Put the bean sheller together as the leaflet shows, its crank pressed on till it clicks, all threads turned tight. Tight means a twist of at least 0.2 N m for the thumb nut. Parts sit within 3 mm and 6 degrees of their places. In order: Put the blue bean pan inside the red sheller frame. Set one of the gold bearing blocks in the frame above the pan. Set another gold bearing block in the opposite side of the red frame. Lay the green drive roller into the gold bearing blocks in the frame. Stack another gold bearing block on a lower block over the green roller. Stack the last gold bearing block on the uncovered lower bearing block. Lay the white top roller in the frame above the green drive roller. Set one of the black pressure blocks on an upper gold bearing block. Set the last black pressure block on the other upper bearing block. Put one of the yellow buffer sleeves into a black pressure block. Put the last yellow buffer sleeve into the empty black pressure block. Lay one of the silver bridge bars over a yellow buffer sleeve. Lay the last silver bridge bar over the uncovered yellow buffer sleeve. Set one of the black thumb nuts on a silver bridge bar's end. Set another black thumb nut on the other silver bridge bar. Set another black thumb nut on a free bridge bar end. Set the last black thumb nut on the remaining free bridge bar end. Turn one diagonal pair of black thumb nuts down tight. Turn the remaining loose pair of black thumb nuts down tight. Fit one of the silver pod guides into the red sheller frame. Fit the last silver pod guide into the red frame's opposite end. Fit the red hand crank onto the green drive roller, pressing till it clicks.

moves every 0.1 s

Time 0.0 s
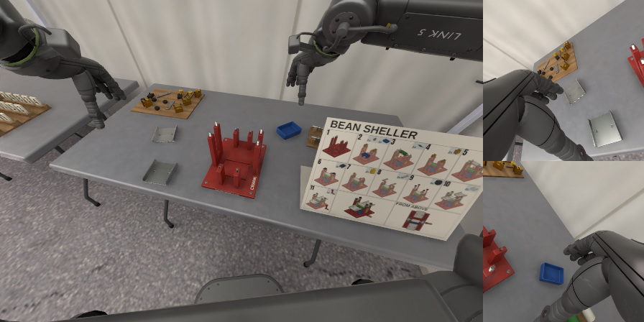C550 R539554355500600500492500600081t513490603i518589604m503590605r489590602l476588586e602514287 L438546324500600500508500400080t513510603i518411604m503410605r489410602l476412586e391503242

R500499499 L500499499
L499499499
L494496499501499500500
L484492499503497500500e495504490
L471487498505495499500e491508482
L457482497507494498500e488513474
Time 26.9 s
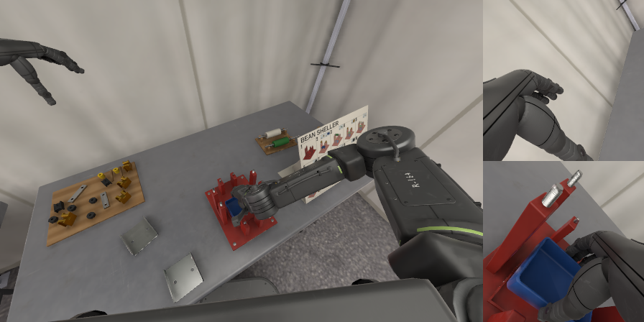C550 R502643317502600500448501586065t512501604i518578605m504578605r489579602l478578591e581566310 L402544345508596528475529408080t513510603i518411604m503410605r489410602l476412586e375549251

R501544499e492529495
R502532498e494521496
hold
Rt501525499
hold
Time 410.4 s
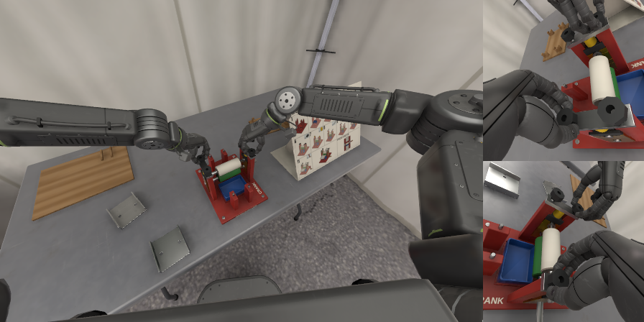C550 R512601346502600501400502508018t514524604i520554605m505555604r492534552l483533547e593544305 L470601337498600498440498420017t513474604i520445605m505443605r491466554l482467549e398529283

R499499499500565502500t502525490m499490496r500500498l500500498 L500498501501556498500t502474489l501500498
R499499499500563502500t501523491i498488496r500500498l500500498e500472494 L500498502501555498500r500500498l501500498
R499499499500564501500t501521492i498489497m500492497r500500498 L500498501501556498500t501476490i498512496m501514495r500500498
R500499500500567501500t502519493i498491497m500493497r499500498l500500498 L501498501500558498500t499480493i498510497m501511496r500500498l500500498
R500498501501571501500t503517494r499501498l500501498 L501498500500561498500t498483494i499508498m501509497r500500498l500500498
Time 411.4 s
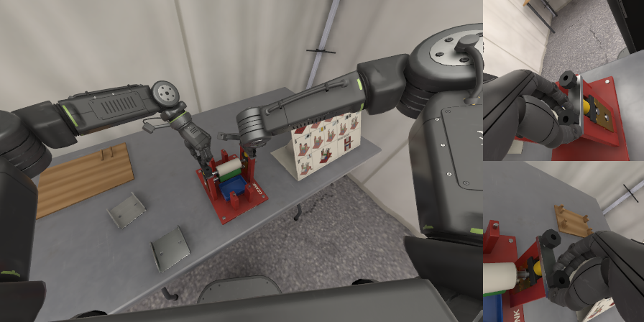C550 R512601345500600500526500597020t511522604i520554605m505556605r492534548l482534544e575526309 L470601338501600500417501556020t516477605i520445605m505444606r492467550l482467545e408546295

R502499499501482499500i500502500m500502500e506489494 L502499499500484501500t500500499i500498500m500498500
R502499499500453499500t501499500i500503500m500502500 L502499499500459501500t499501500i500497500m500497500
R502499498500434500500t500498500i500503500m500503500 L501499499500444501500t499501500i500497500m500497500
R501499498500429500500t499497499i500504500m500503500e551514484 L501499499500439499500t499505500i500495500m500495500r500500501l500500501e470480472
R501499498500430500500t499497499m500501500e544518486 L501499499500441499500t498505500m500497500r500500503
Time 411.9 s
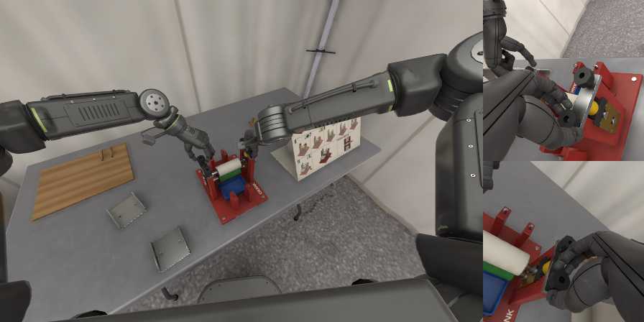C550 R511601345501600499470502595026t512520604i520557605m505560605r492533549l482533545e584524305 L470601338499600500401499510026t515480605i520442605m505440606r492467551l482467546e400541289

R501499499501434501500i500503500r500500501l500500501 L501499499500445498500t498503500l501501502
R501498500501441502500t501499500m500500501r500500503l500500502e520518495 L500498499500450499500r500499503l501501502
R500498502501446502500l500500503e518531500 L500498499501454499500r500500502l500500501e511453491
R499498502501451502500t501500501m500501500l501499502e515546504 L501498499501457499500l500500501
R500499501501453502500m500501500r500500502l501500501 L501499498500460499500r500500501l500500501e530450499
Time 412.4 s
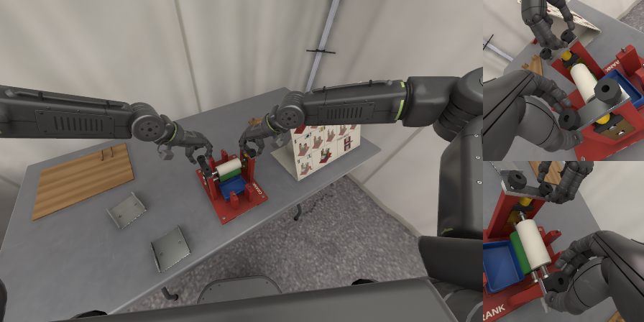C550 R511601345502600500408502538030t512517604i521560605m505560605r492533552l482532547e594534303 L470601338499600500420500439032t513483605i520439605m505439606r492467555l482468548e401523283

R501499499500453502500i499501500l500500501 L501499498499462499500e517474500
R501499498500454502500r500500502l500500502 L501499498499462499500l500500501e498506502
R499499498500451501500t500504500i500496500m500496500r500501503l500500503 L500499499501459499500t499495500i500504500m500505500l500499501e486530505
R498499498500444501500t500506500m500495500 L498498501502451500500t499494500i500505500m500506500e492535512
R499499499500441501500m500495500 L498497502502449500500t500493500i500505500m500506500
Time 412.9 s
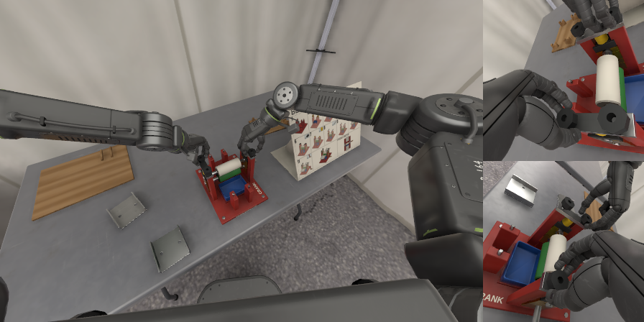C550 R512601345501600500404501472024t513521605i520557605m505557605r492534556l482532550e591547307 L470601338499600499466499406024t512479605i520443605m505442606r492466555l482467550e402523284

R500499498500454501500t500505500i500496500m500496500 L499497501502460500500t500498499i500501500m500502499
R500499498500480501500t500506498i499498499m500498499r500500499l500500499 L501498500501482499500t501491498i499504499m500505498r500500499
R500499498501516500500t501517495i499494498m500494497r500500497l500500498 L501499498501513499500t502480493i499509497m500509496r500500498l500500498
R499500499501545499500t502527489i498489496m499489494l501500498e529488486 L501499498500539500500t503476491i499510497m499510496l501500498e480511487
R499499499501562499500t502528488m499489495l501500498 L500500498500554500500t503480493i499508498m499508497r500500497
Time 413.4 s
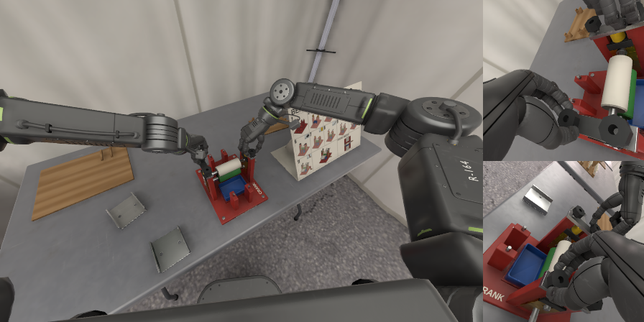C550 R512601345501600501404501471018t514523604i520554604m505555604r492534553l482532549e588549308 L470601338500600499467499406018t512476604i520445605m505444605r492466553l482467548e401527285

R499499499501568500500t502528488i498488496m499488495r500500498l501501498e529467481 L500499499500558500500t503479492i499510497m500511496l501500498
R499498499501566501500r500500498 L500499500501556499500t503477491i498511496m500513495r500500498e488514494
R499498499500564502500r500500498l500500498 L500498501501554499500t503475490i498513496m500515494r500500498l500500498
R499499499500562502500t501527489r500500498l500500498e501474494 L500499500501554498500t503474489m500516494r500500498l500500498
R499499499500564502500 L501499500501556499500m501514494r500500498
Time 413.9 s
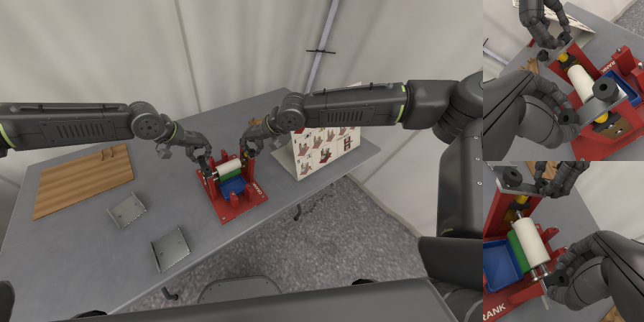C550 R512602345502600500417502556018t513524604i519554604m504555604r492534551l482533546e595535303 L470601338499600499411499454017t515475604i520446605m504445605r492467550l482467545e395534283

R500499500501567502500t501525490i499489497r500500498l500500498 L501499499500559499500t500475490i499511496m501512495r500500498l500500498
R500498500501572501500 L501499498500561499500t498477492i499511497m500511496l500499498
R500498501502575501500t503523491r500501498l500501498e459494520 L501499498500564499500t497479492i499509497m500509496r499499498e529525528
R500499500501576500500i499490497m501488496e439475520 L501499497500565499500t496481494i498508498m500508497e538515531
R501499500502568500500t501514496i499494499m501493498r500500499e432463514 L502499497499559499500t498488496i499505498m500505498e541502531
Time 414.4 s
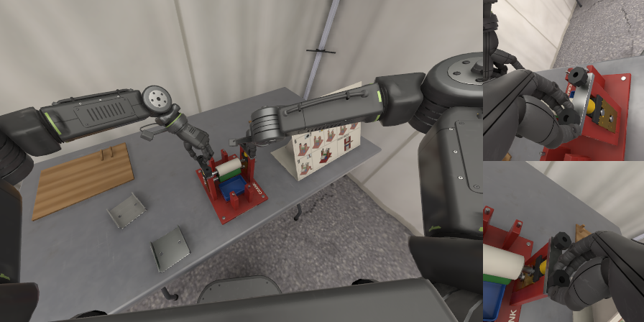C550 R511602345500600498500502600018t512524604i520554605m505556605r492535548l482534543e585532307 L470601338500600500406500535018t515476604i520446605m505445605r491466548l482466543e402546291

R501498500502548499500t500503500i500499500m500499500r500499501l500499501e445466507 L502499498499541499500t500498500i500501500m500501500r501501501
R501498500501527499500t500499500i500501500m499500500l500499501 L502499498499523500500t501500500i500499500m500499500l500501501e521494513
Rt501499500i500502500m499501500e483490500 Lt501501500i500498500m500498500
R502499499500504499500t501499500i500503500m499502500 Li500497500m500498500
Rt501499500i500503500m500502500 Lt500501499i500497500m500497500
